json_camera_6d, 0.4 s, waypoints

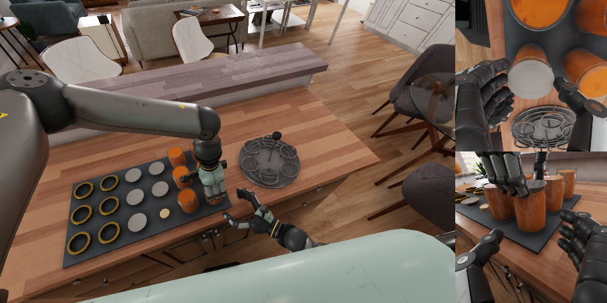R 24 195 690, -83 -36 43, 55 -67 49, 77, tips 0 -48 145, 23 46 147, 0 46 147, -23 46 147. L -55 123 678, -1 60 80, -36 -75 56, 63, tips 0 41 145, 23 -37 147, 0 -40 147, -23 -38 147. Base. Camera 734, 0 -59 -80
{"right": {"position": [0.024, 0.195, 0.690], "rotation": [-0.110, -0.645, -0.756, 0.553, -0.672, 0.493], "gripper": 0.077, "thumb": [0.000, -0.048, 0.145], "index": [0.023, 0.046, 0.147], "middle": [0.000, 0.046, 0.147], "ring": [-0.023, 0.046, 0.147]}, "left": {"position": [-0.055, 0.123, 0.678], "rotation": [-0.933, 0.283, -0.221, -0.359, -0.750, 0.555], "gripper": 0.063, "thumb": [0.000, 0.041, 0.145], "index": [0.023, -0.037, 0.147], "middle": [0.000, -0.040, 0.147], "ring": [-0.023, -0.038, 0.147]}, "base": [0.000, 0.000, 0.000]}

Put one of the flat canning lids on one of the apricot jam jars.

{"right": {"position": [0.024, 0.195, 0.690], "rotation": [-0.111, -0.645, -0.756, 0.553, -0.672, 0.492], "gripper": 0.078, "thumb": [0.000, -0.049, 0.145], "index": [0.023, 0.047, 0.146], "middle": [0.000, 0.047, 0.146], "ring": [-0.023, 0.047, 0.146]}, "left": {"position": [-0.055, 0.124, 0.678], "rotation": [-0.926, 0.301, -0.228, -0.378, -0.742, 0.554], "gripper": 0.065, "thumb": [0.000, 0.042, 0.145], "index": [0.023, -0.037, 0.147], "middle": [0.000, -0.041, 0.147], "ring": [-0.023, -0.039, 0.147]}, "base": [0.000, 0.001, -0.001]}
